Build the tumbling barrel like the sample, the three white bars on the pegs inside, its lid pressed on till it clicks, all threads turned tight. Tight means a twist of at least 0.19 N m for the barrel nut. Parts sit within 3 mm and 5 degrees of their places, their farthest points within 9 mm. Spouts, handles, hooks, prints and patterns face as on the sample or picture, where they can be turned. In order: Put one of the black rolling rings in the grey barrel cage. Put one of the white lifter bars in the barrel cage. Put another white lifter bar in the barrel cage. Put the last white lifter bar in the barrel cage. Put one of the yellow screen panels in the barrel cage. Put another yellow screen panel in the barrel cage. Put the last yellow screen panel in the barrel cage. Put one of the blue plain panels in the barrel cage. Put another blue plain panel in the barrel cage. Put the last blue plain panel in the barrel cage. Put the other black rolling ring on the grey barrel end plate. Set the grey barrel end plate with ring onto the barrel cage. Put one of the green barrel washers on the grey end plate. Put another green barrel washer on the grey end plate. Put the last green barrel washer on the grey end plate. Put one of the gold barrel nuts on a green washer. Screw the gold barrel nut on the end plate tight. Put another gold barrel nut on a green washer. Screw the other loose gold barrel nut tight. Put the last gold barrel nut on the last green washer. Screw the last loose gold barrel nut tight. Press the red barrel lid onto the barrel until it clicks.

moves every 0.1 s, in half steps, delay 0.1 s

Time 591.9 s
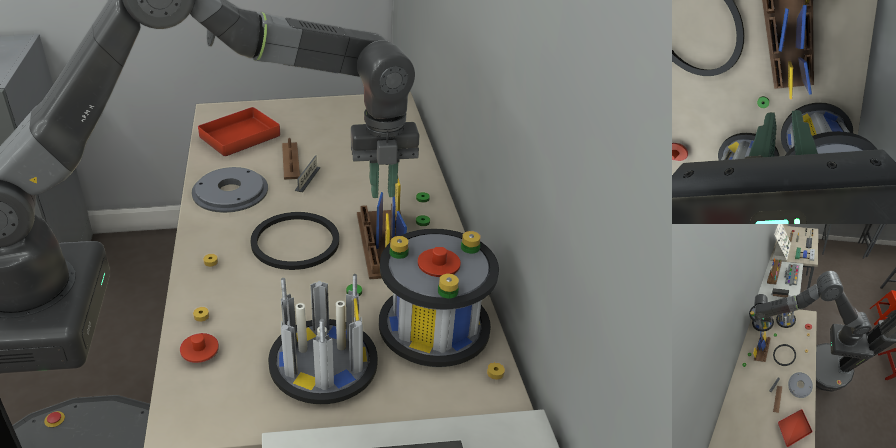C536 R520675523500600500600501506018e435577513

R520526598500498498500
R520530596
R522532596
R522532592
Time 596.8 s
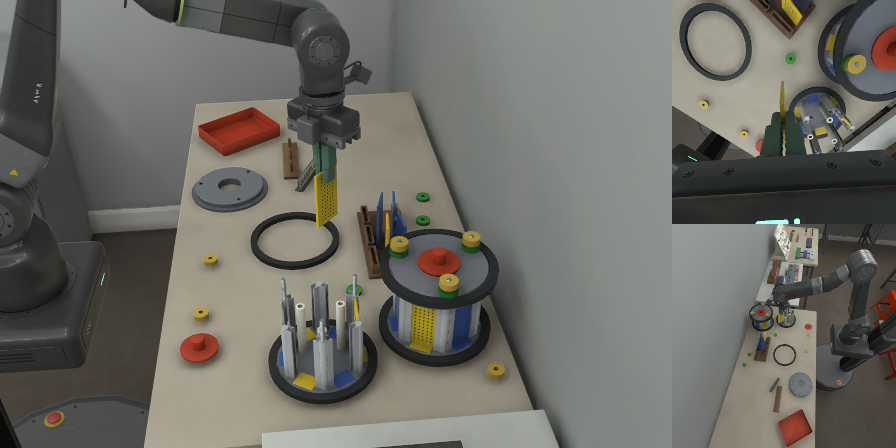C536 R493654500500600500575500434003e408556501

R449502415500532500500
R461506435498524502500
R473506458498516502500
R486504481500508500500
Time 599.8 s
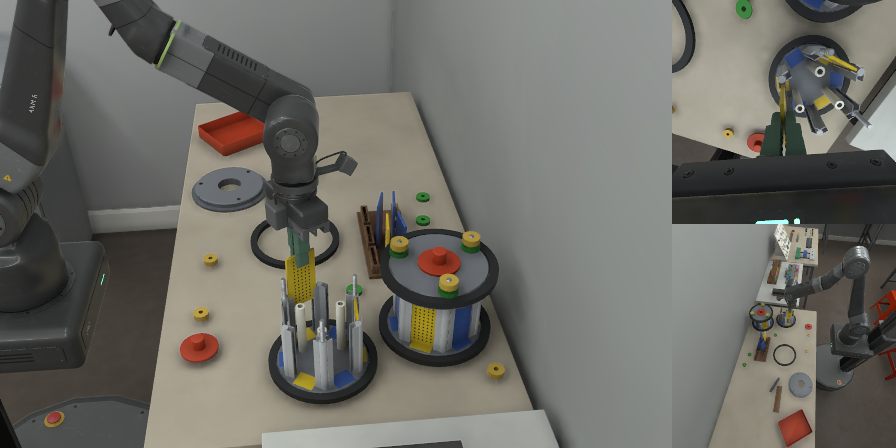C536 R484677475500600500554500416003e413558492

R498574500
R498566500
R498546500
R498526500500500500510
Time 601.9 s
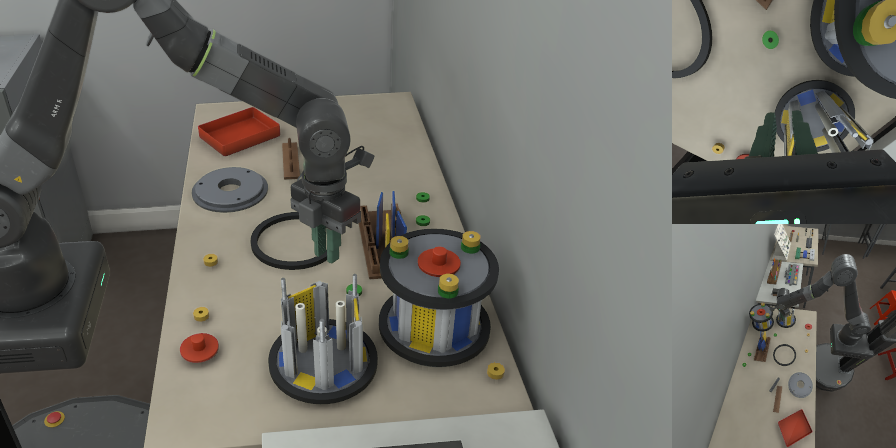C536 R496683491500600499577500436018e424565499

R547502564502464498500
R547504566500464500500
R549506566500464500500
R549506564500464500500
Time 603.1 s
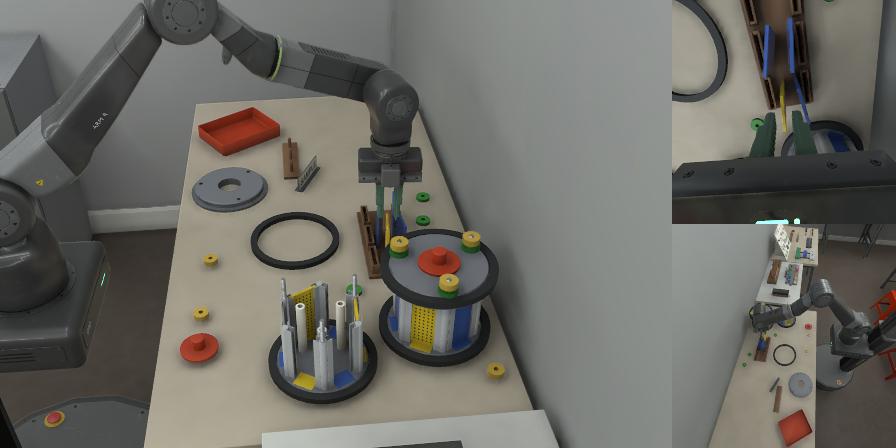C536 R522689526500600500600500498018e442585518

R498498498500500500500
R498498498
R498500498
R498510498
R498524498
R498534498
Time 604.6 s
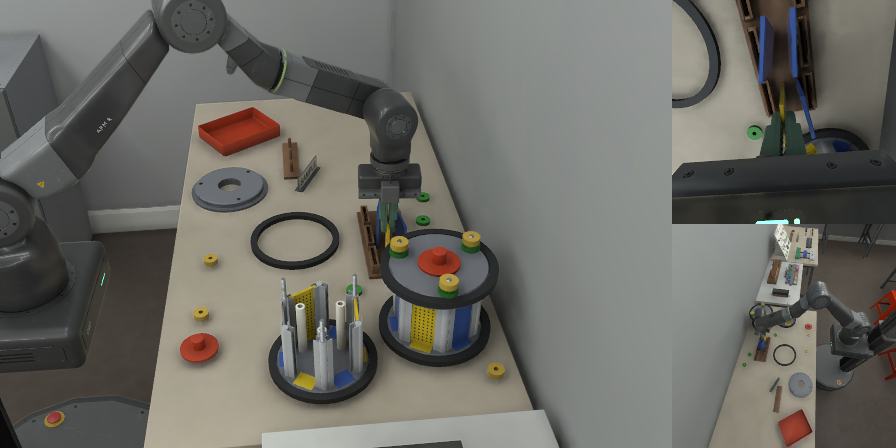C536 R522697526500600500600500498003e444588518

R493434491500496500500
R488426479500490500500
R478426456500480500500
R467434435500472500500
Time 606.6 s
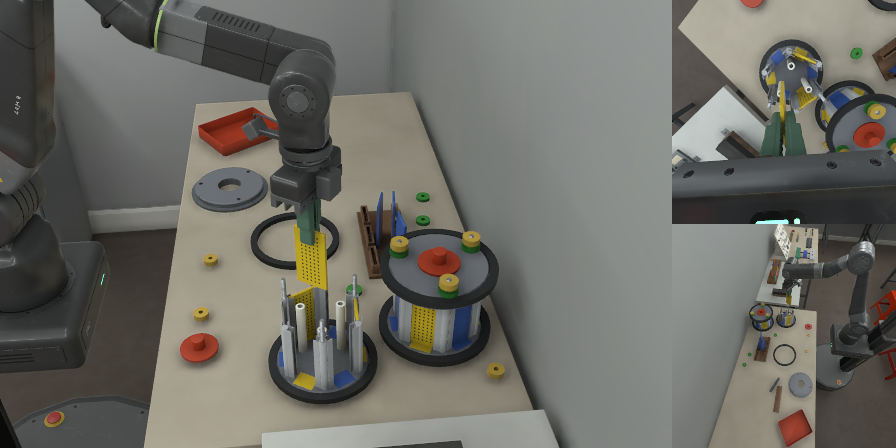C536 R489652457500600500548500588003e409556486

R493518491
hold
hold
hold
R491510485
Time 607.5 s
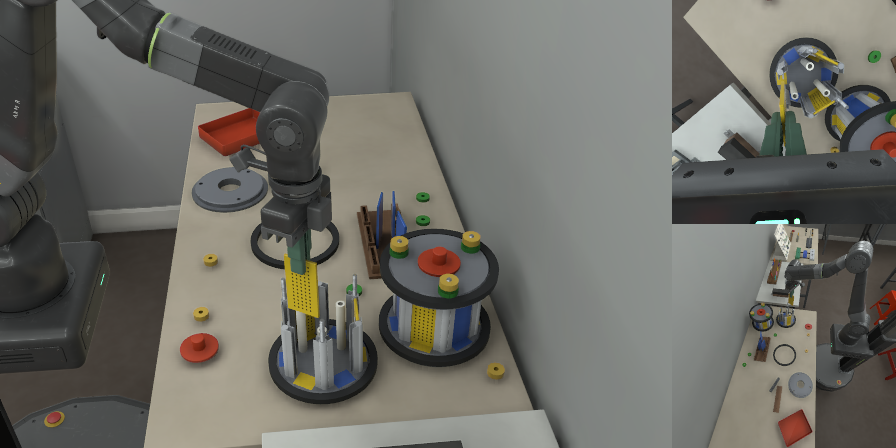C536 R486660451500600500546500589003e411557483

R498534500
R498524502
R496518502
R496510502
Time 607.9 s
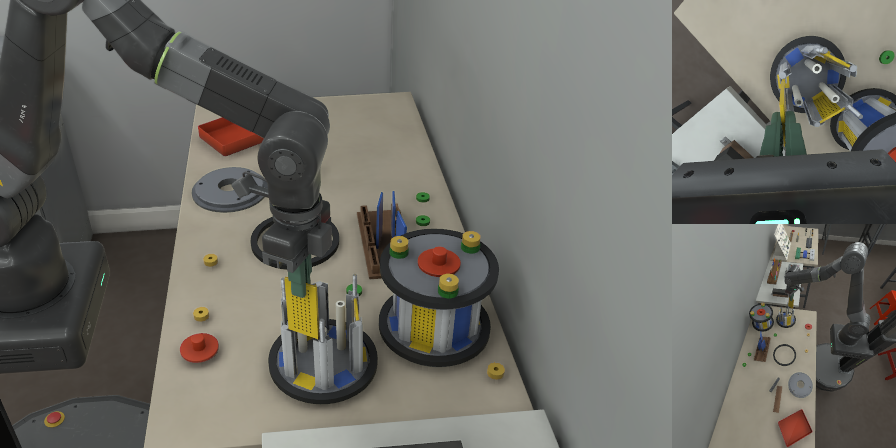C536 R485669450500600500546500589003e415560482

hold
R498498500498498500500
hold
R498502500
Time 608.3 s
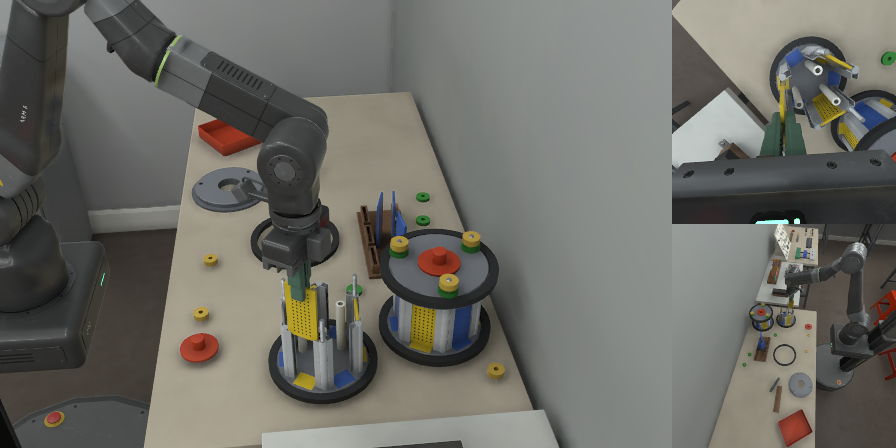C536 R485671450500600500545500589003e415560482

R498520500
R498542500
R498562500
R498574500
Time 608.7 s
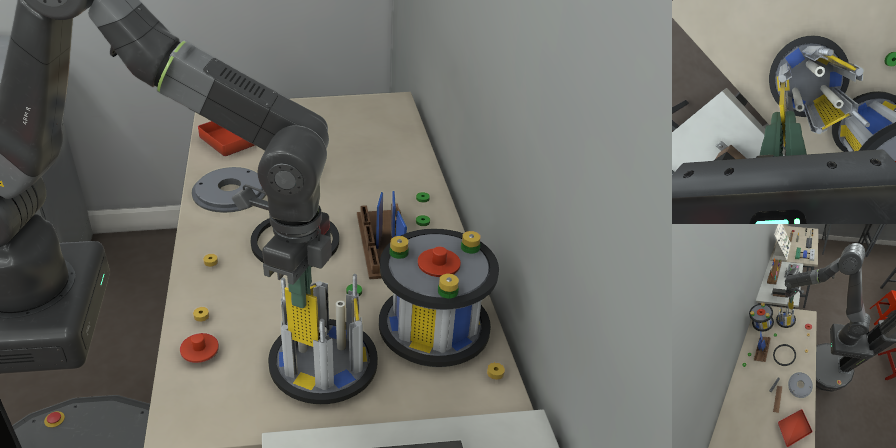C536 R485675450500600500545500589003e417561481

R498574500
R496564500
R496544500
R498526500500500500510
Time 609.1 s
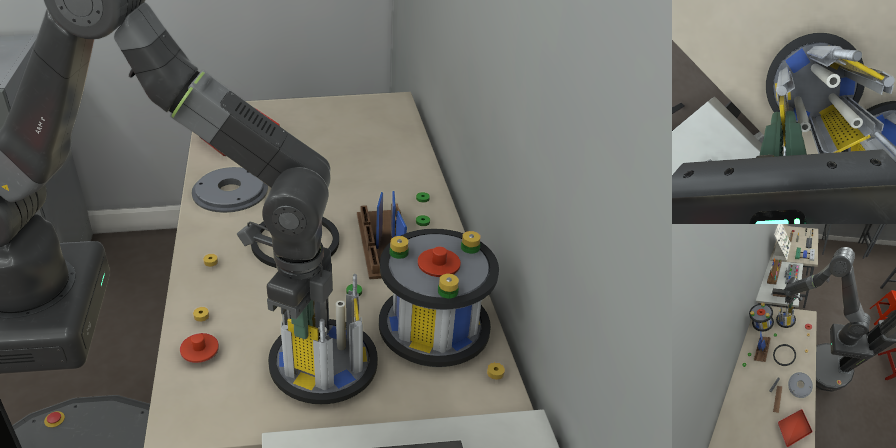C536 R485691450500600500545500589003e426567479

R498512500
hold
hold
R498498502
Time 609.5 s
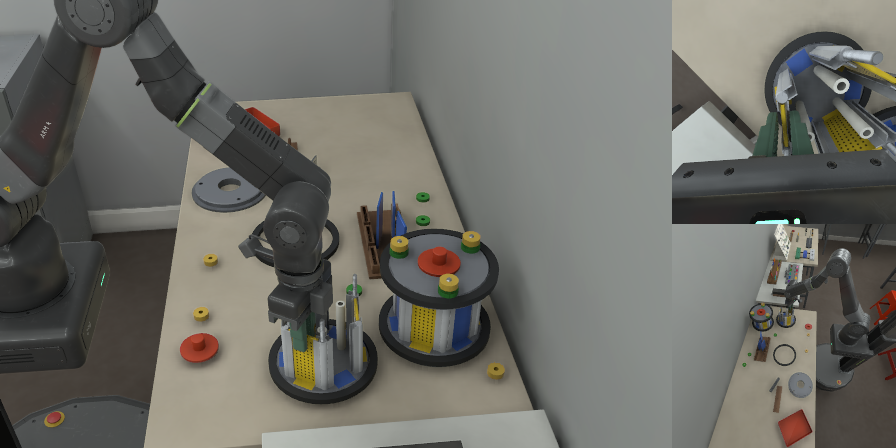C536 R485695450500600500545500589013e428569479

hold
hold
hold
hold
R498474500
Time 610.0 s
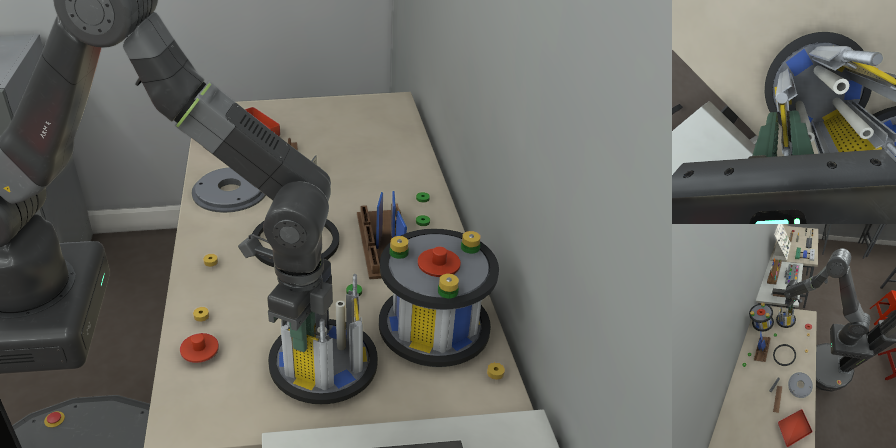C536 R485695450500600500545500589013e428569479

R500450504500502500505
R507432517500506500500
R519428536500512500500
R533442561500520500500
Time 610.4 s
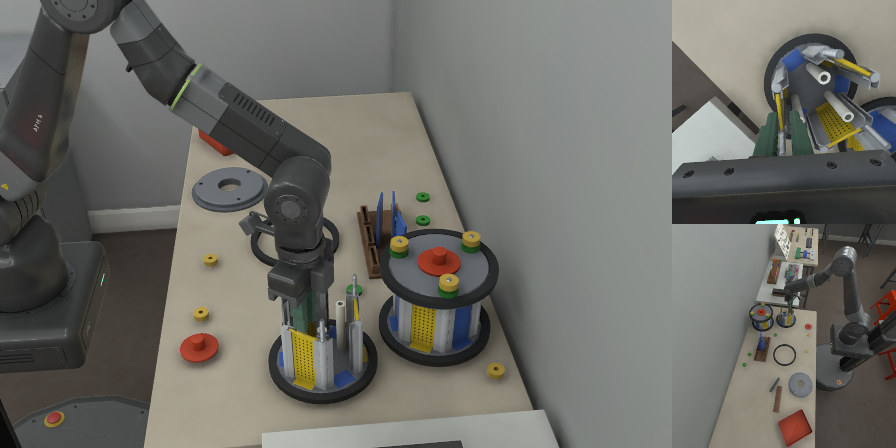C536 R487684453500600500548500588018e423565481

R543460582500526500500
R549476592500528500500
R550486596500530500500
R552494597500532500500
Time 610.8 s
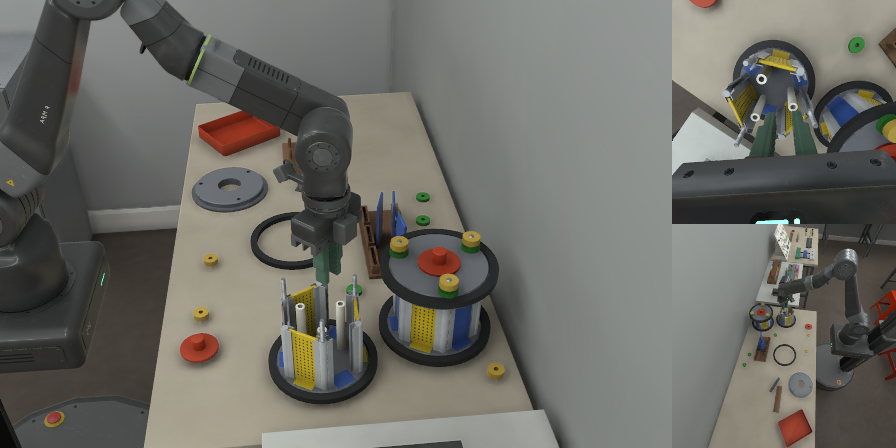C536 R497676470500600500564501577018e423564489

R552498595500532498500
R550502594500532498500
R550504594502530500500
R551510592502530500500
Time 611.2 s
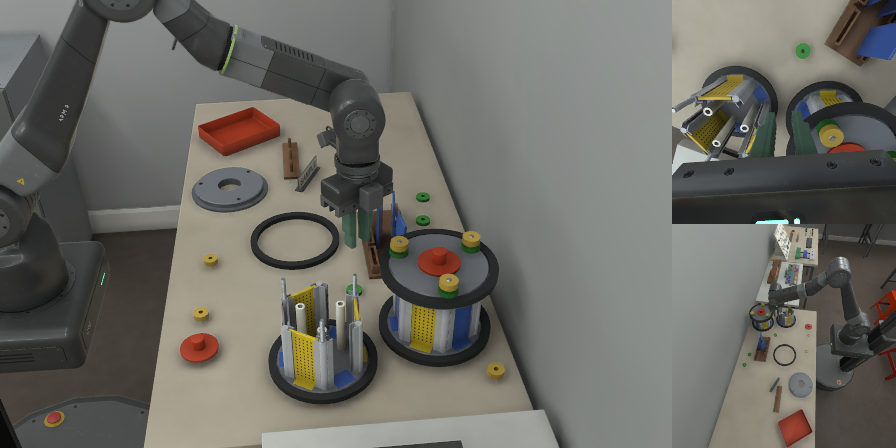C536 R508676491500600499581501559018e429568498

R551514592500530498500
R551516592500530498500
R549520592500530498500
R547530586502530500500
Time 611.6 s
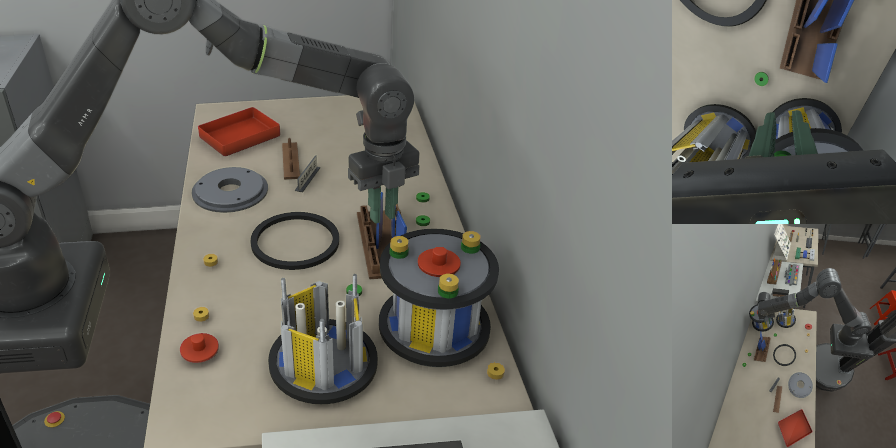C536 R520680512500600499592501539018e437577509

R544536578502528500500
R531536557500520498500
R515532533500510498500
R505518512
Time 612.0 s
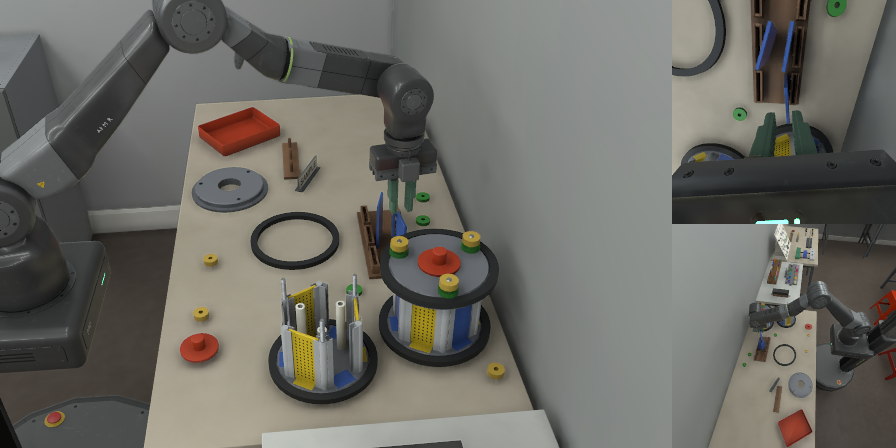C536 R528687527500600499598501522018e445588518

hold
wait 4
R498498498
hold
R498498498
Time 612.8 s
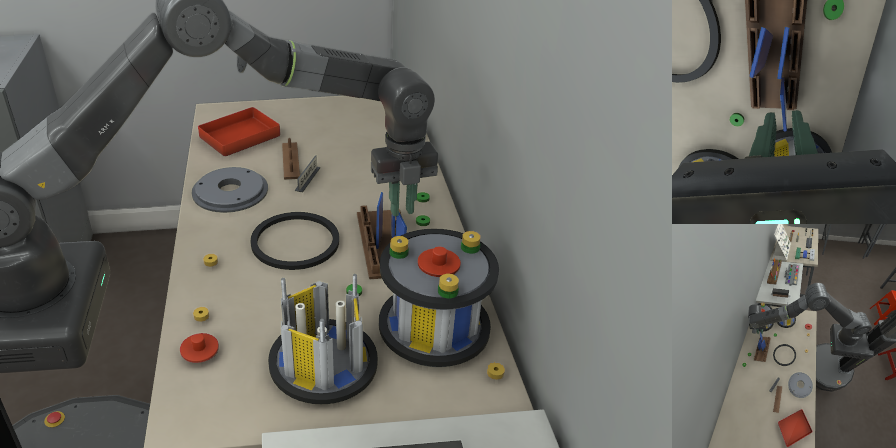C536 R529689528500600500598500522018e446590519

hold
R498498498
R498500498
R498512498
R498524498
R498534498
R498534500500500498482
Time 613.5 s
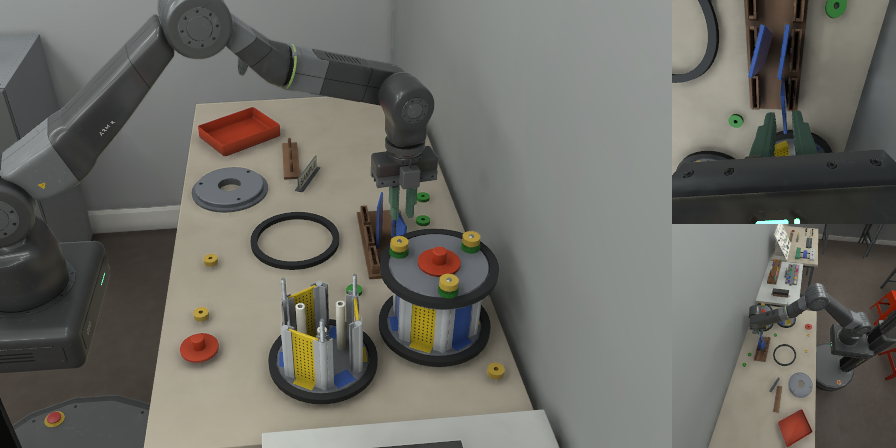C536 R529692527500600500598500522018e447591519

R498524500
hold
R498500498
hold
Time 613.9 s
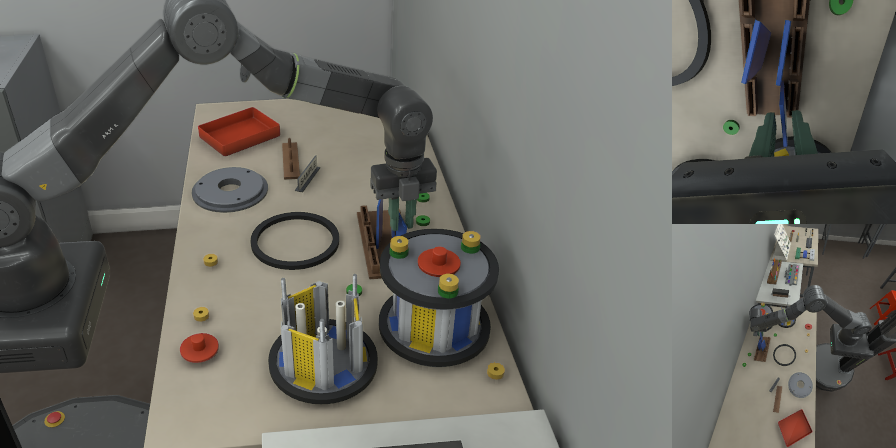C536 R529697527500600500598500522018e448593519

hold
hold
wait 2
R498474500
R498446500
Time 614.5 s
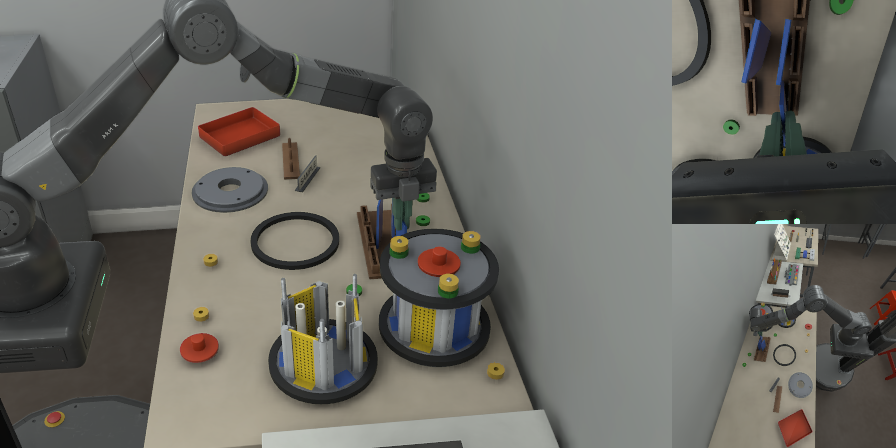C536 R529697527500600500598500522003e448593519

R494418496500498500500
R491404487500496502500
R484400473500488502500
R475406458500478500500
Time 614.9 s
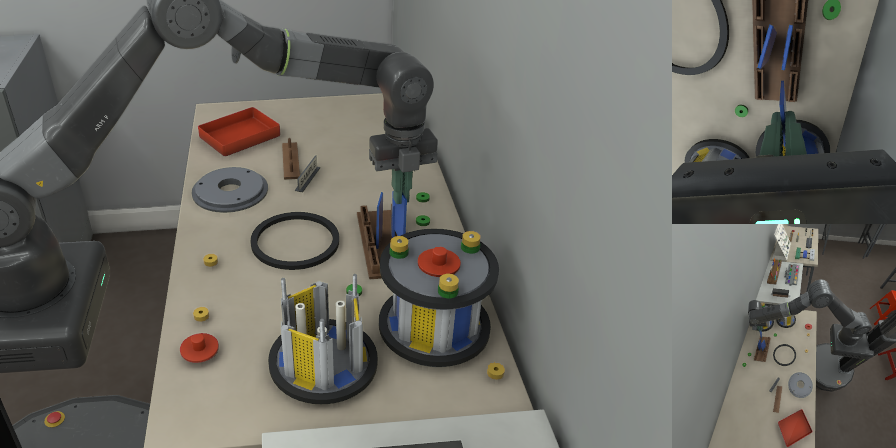C536 R528679526500600500597500524003e443586517

R464418445502470500500
R459430436500464500500
R458444430500464500500
R458456430500464500500
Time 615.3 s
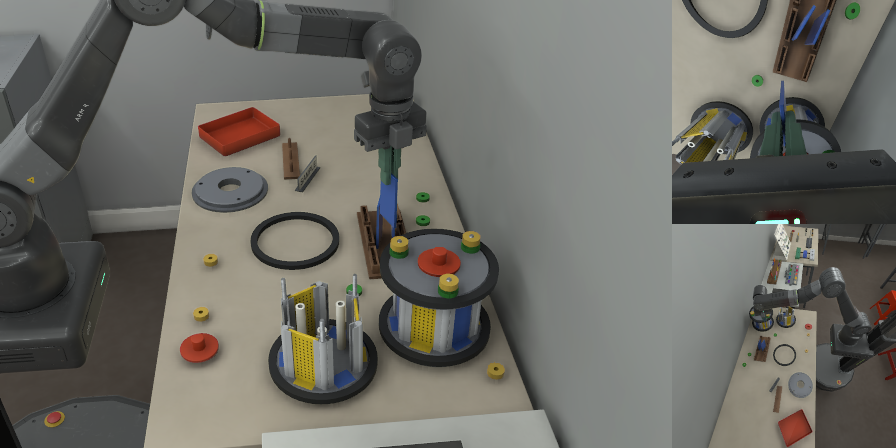C536 R520662513501600500588499547003e434574510

R457464432500464500500
R457470432498464502500
R457476432498464502500
R459482432500464500500
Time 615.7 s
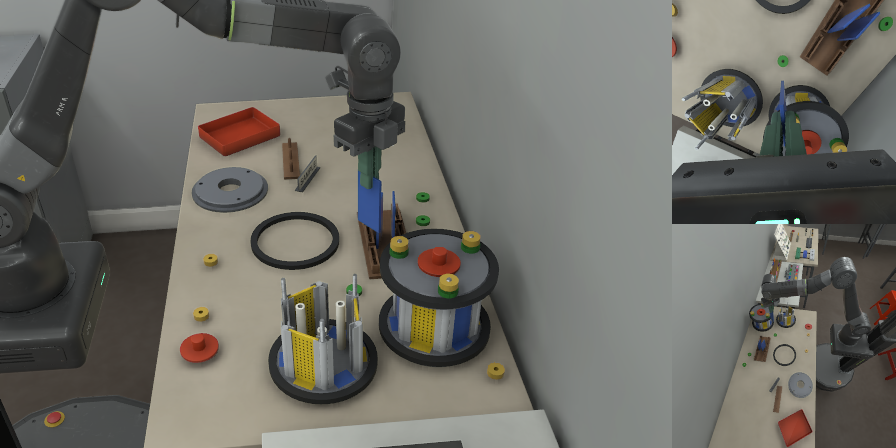C536 R511655498500600500573500569003e425566502

R459488432500464500500
R459494434500464500500
R466506447500470500500
R475514464500480500500
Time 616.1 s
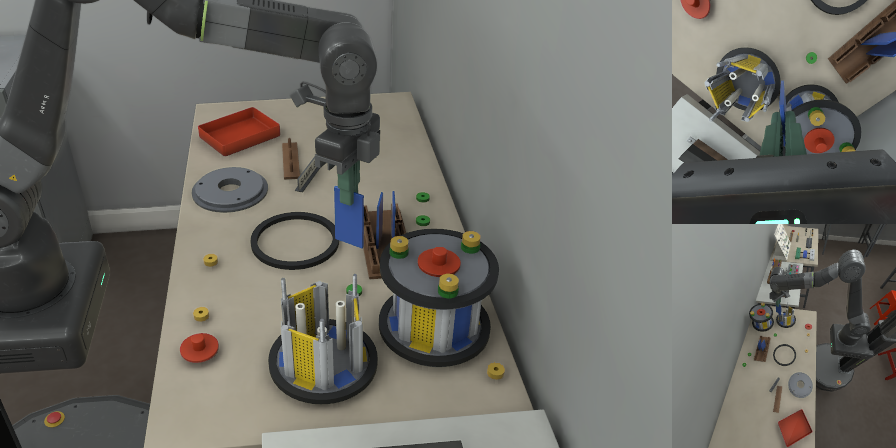C536 R503653484500600501551499586003e418561496

R487512483498490500500
R494502496
hold
hold
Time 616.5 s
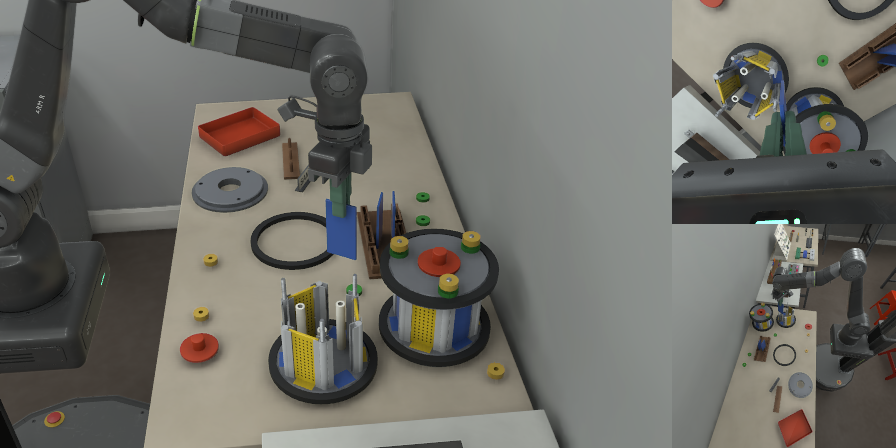C536 R500655480500600500546500589003e416560494

hold
hold
hold
R500500502
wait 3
R489508485
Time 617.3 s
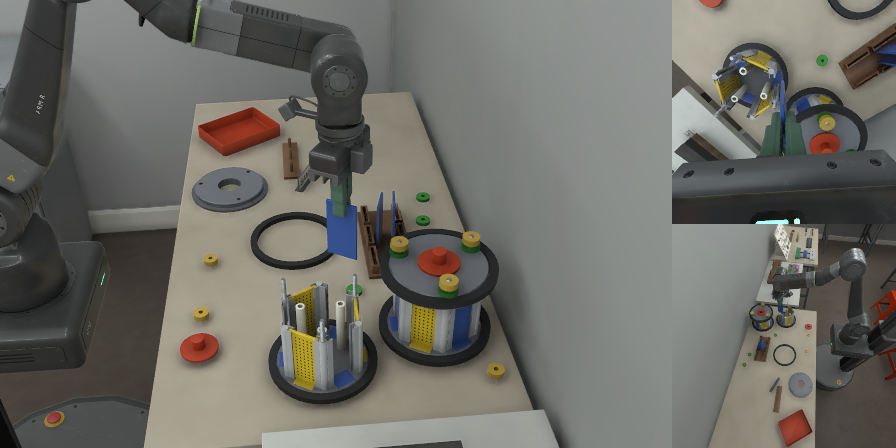C536 R501655481500600500546500589003e416560494

R482520472
R484538475
R491552485
R496548496
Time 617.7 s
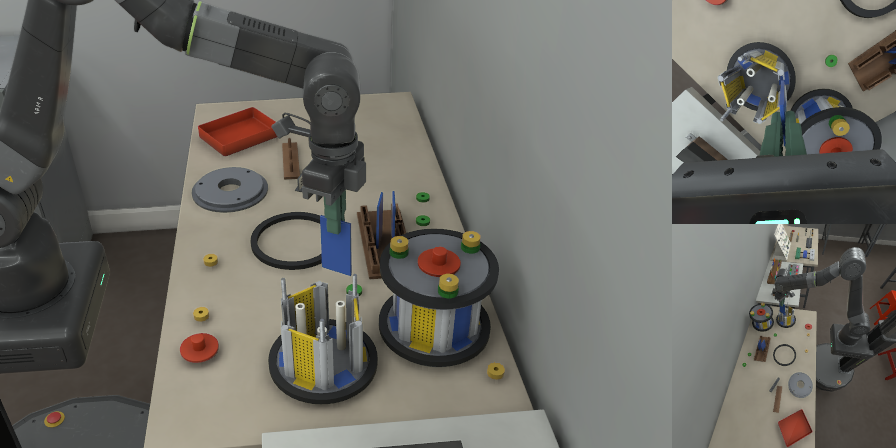C536 R498662476500600500546500589003e417560493

R498536500500498500500
R496524500
R496518500500500500500
R498510500
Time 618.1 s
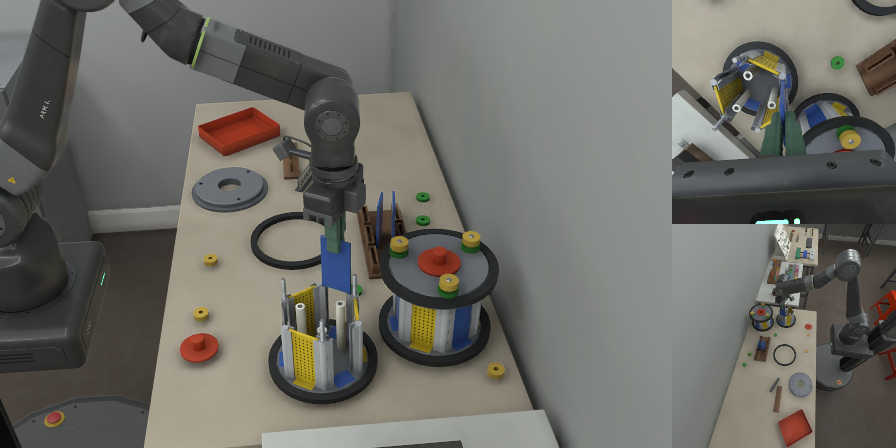C536 R498670476500600500545500589003e420562492

hold
hold
hold
R498518500
R498542500
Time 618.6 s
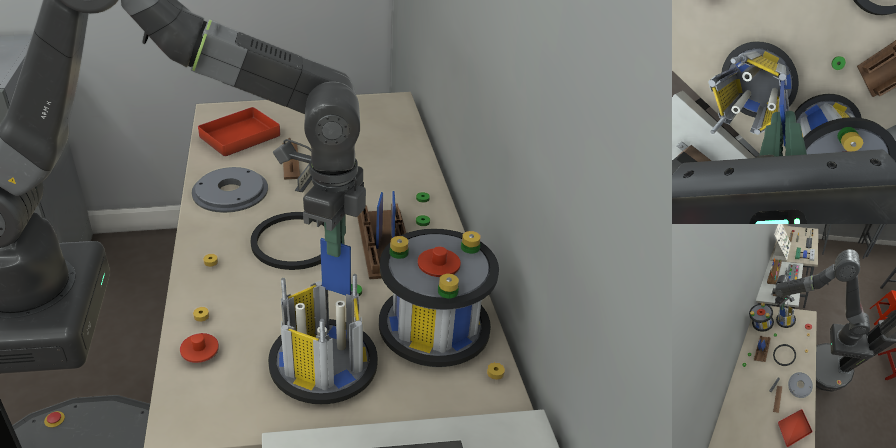C536 R498671476500600500545500589003e421563492

R498564500
R498574500
R498574500
R498566500
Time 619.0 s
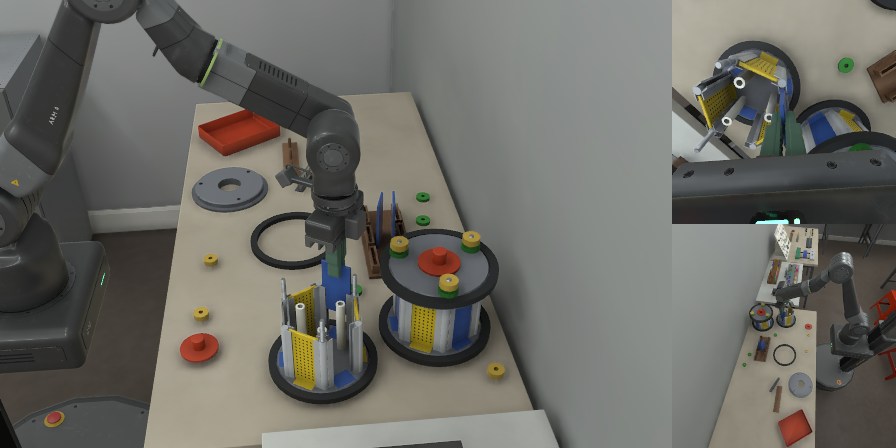C536 R498683476500600500545500589003e427567492

R496546502
R496526500500500500510
R498510500
R498504500
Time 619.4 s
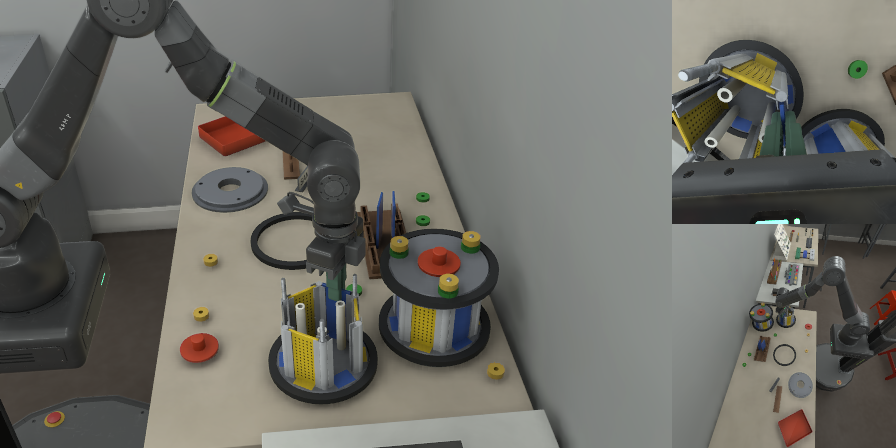C536 R498694476500600500545500589003e433572492

hold
hold
hold
hold
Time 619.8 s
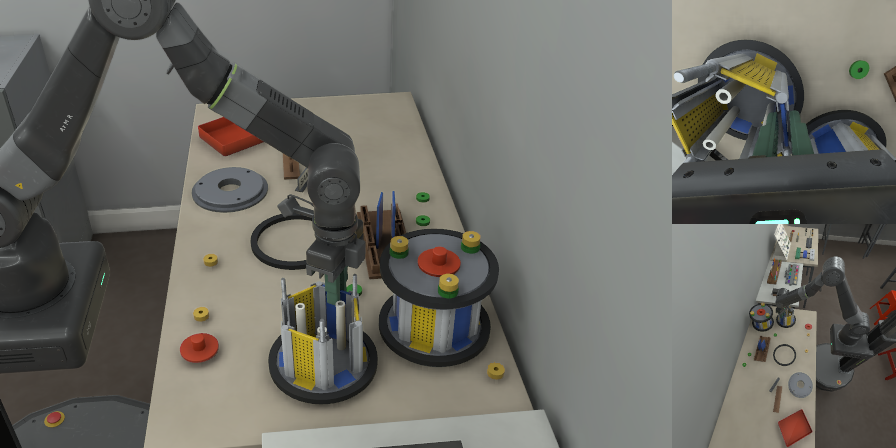C536 R498695476500600500545500589013e433572492

hold
R498474500
R500450504500502500505
R504446518500510500500
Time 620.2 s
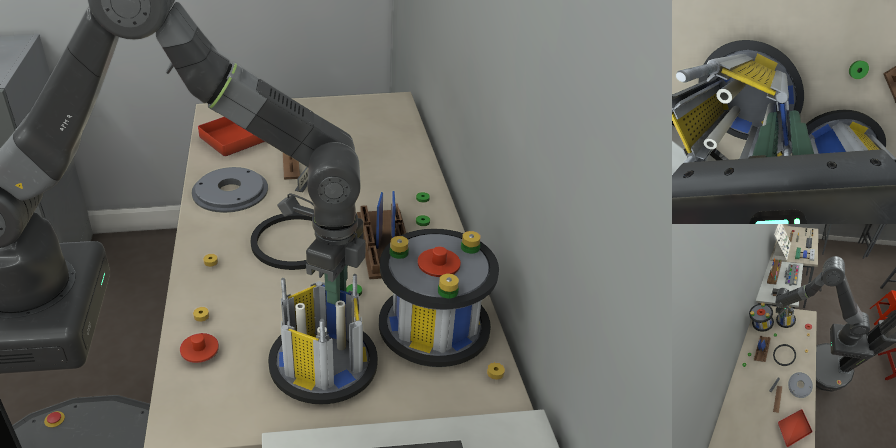C536 R498693476500600500545500589013e432571492

R509458537500520500500
R516472553500528500500
R519484564500534500500
R518494568500538500500
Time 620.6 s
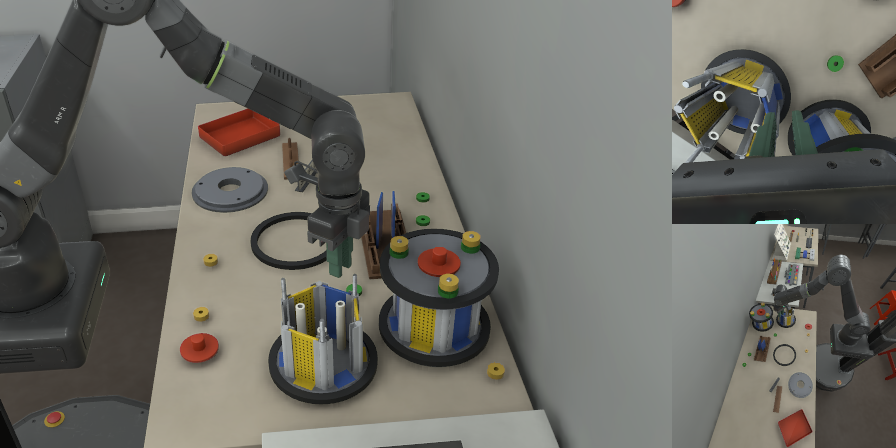C536 R500684483500600500557500582018e428568496

R518498568500538500500
R518498568500536500500
R518500568500536500500
R520500568500538498500
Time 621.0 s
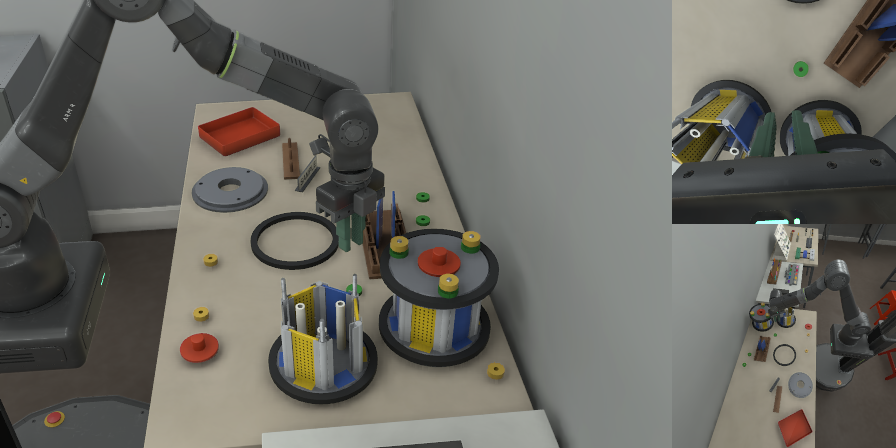C536 R505683498499600500578501563018e430570503

R521502566502538498500
R519502566502536500500
R518504568500536500500
R518504568500538500500
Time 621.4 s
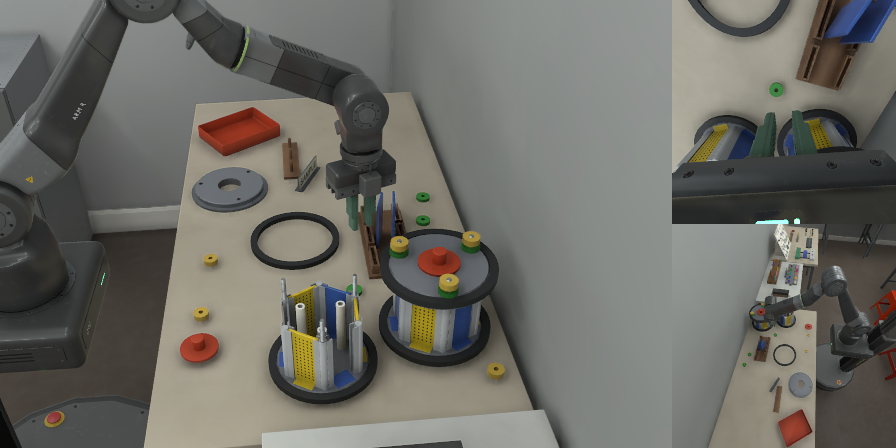C536 R510684513500600500592500539018e433573510

R519504566500538500500
R519506566502536498500
R519508566502536498500
R521508566500538500500
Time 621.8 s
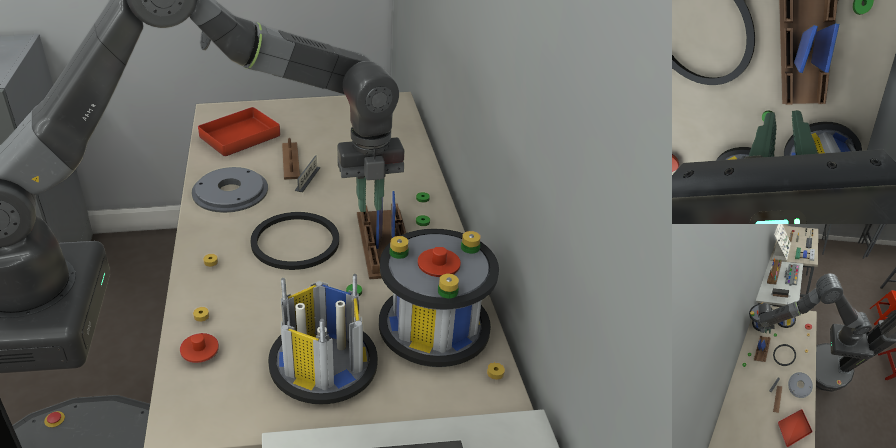C536 R514685527500600500599500511018e436578518

R519510566500536500500
R515512555500530498500
R511512541500524498500
R506506521
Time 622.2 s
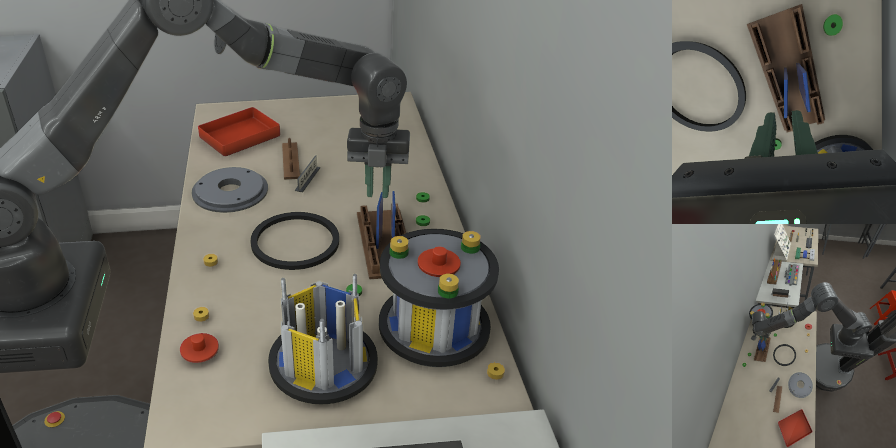C536 R518687540500600500599500488018e439584525

R501502506502504500500
hold
hold
hold
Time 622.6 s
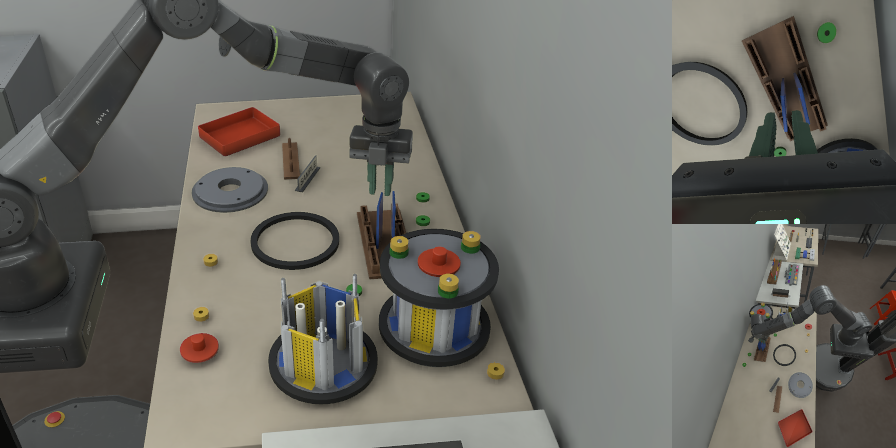C536 R520689544500600500598500479018e440586527

hold
R498496496
hold
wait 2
R498512500
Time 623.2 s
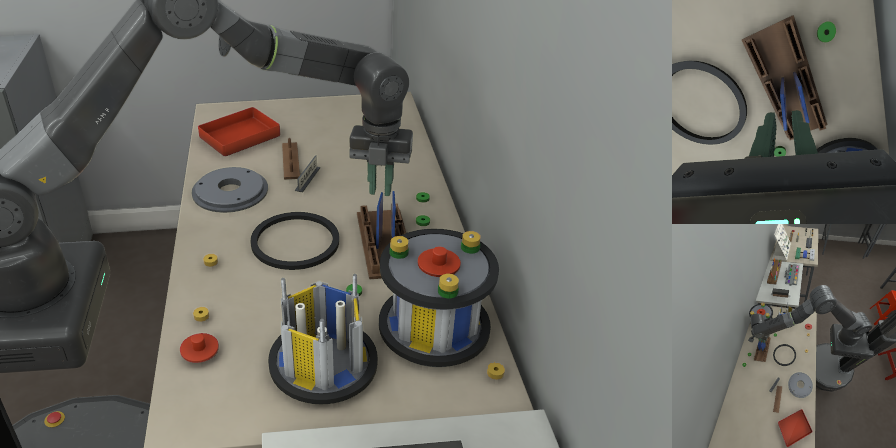C536 R520689544500600500598500479018e440586526

R498526498500498500500
R498536498
R498536498500500500482
R498524498
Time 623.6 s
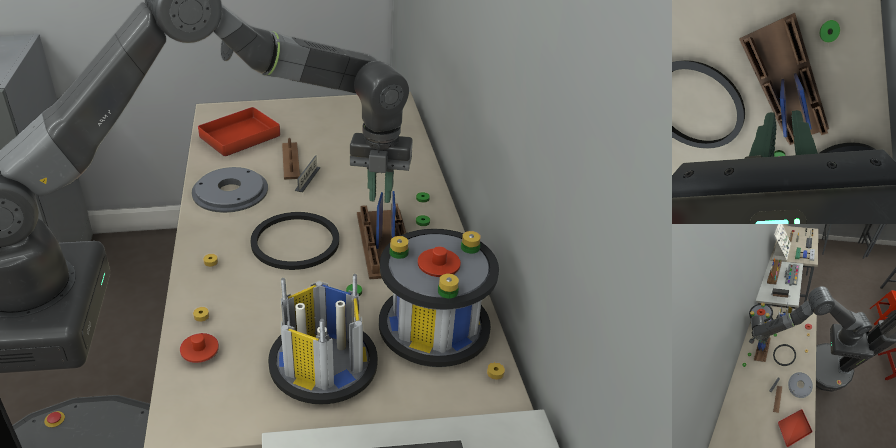C536 R520694544500600500598500480018e441588527

R496508498
hold
R498498500
hold
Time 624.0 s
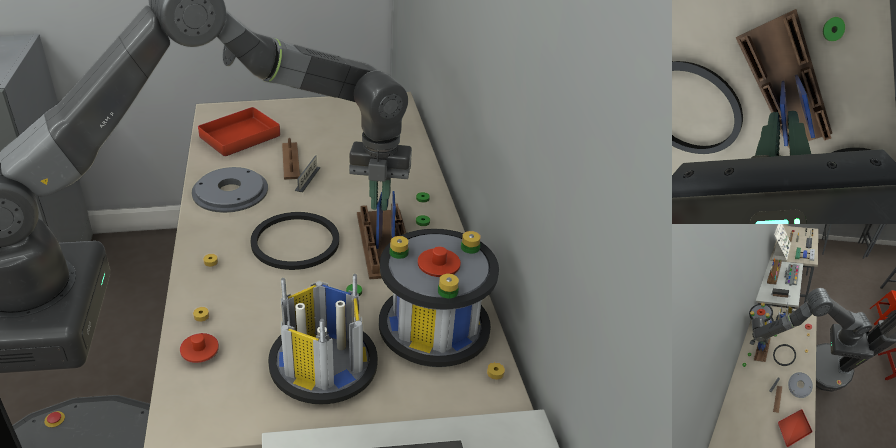C536 R519697544500600500598500480004e442589527

hold
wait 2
R498474498
R498448496
R493430485500498500500
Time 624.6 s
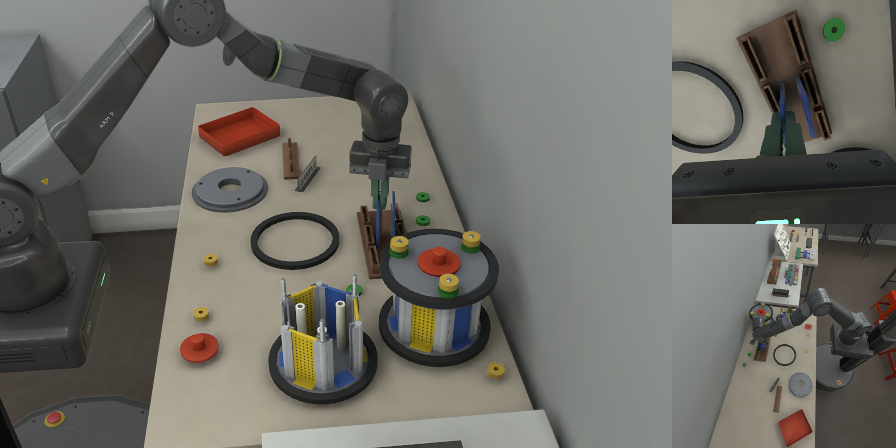C536 R519696544500600500598500480003e442589527

R484430471500496500500
R473436444500494500500
R463446419500494500500
R458452406500492500500
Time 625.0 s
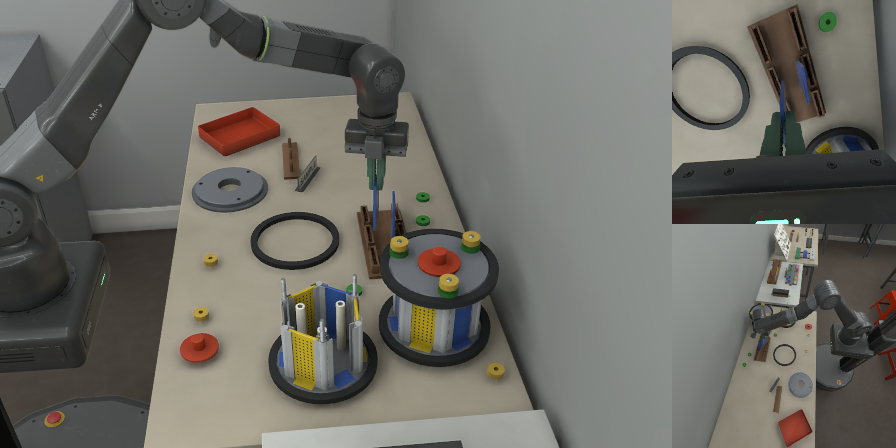C536 R517683540500600500598500482003e435579522

R458456404500492500500
R456460404498492500500
R456460404498490502500
R456462402500490502500
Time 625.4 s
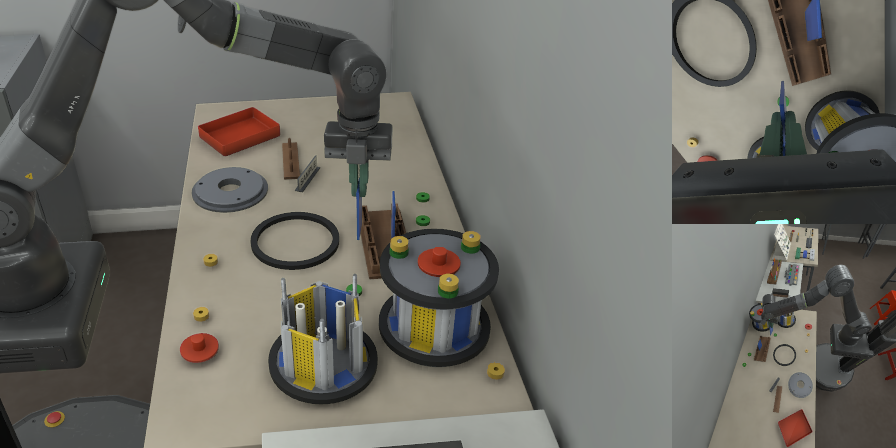C536 R507672517501600500599499488003e426568511

R456464402500492500500
R454464402498492500500
R454464404498492500500
R454468404500492500500
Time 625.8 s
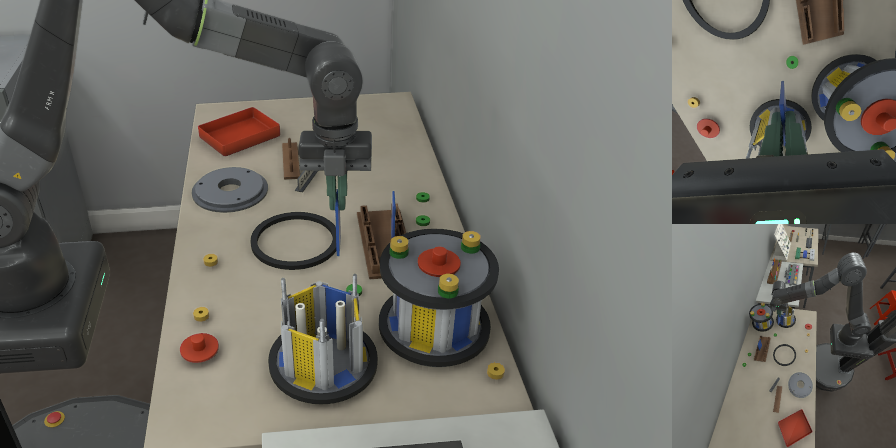C536 R499665498501600500600500494003e416560500

R454468402500490502500
R456470402500490502500
R459476408498492500500
R466484429498494500500
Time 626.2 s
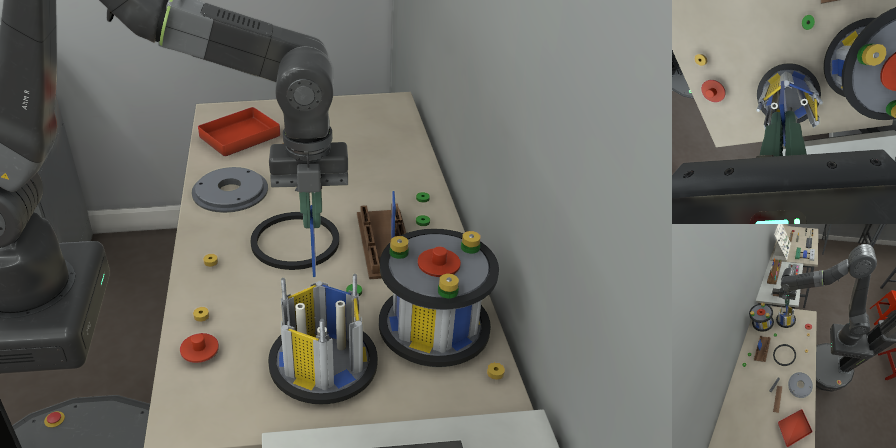C536 R489658477500600501600500502003e408556492

R476492452
R486498477500498500500
R495498494
hold
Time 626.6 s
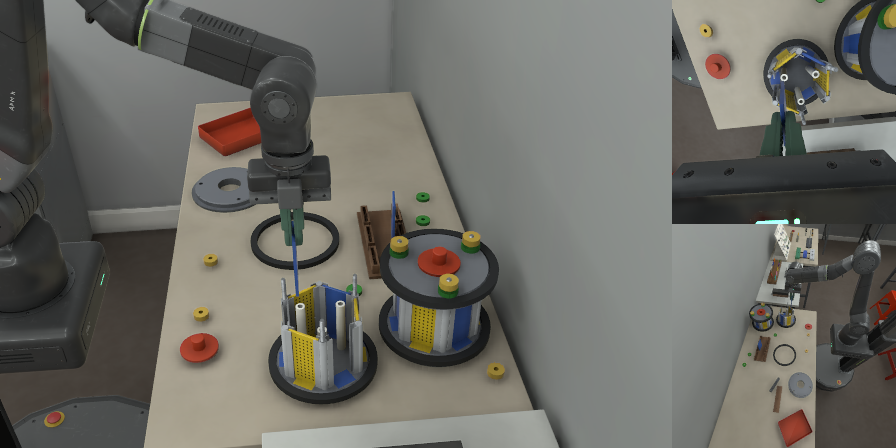C536 R483655463500600500600500506003e404554488

hold
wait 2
R498500502
R498500504
hold
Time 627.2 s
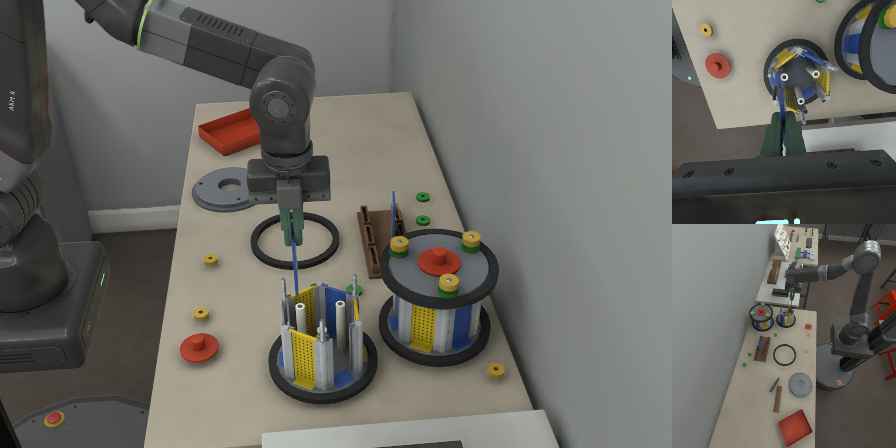C536 R483655462500600500600500506003e404554488

hold
hold
R482508499
R466522497
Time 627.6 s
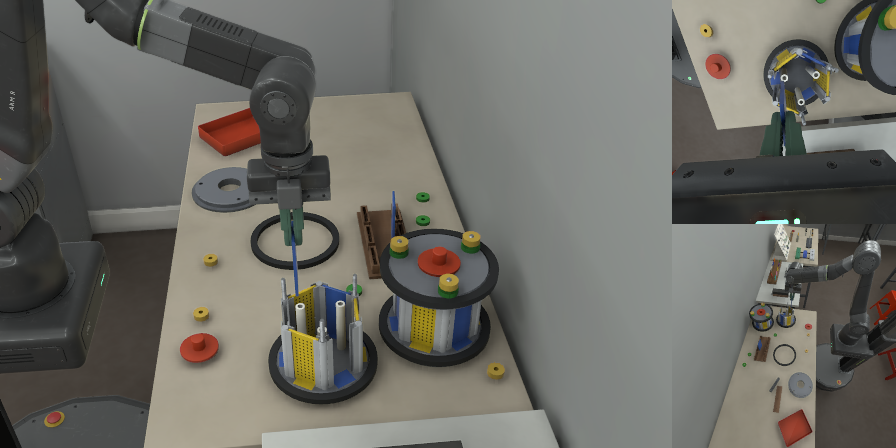C536 R483656463500600500600500506003e404554488

R468538497
R482550499
R492548499
R498536500
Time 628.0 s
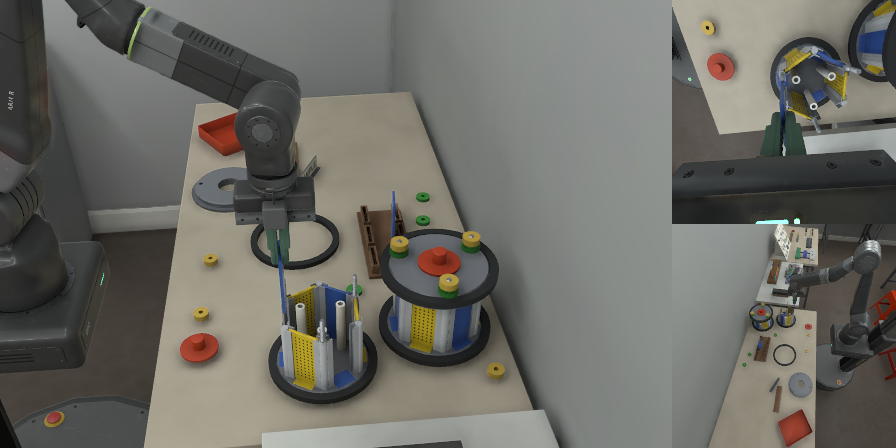C536 R477665462500600500600500506003e404554487

R498526502
R498518502
R498510502
R498502500
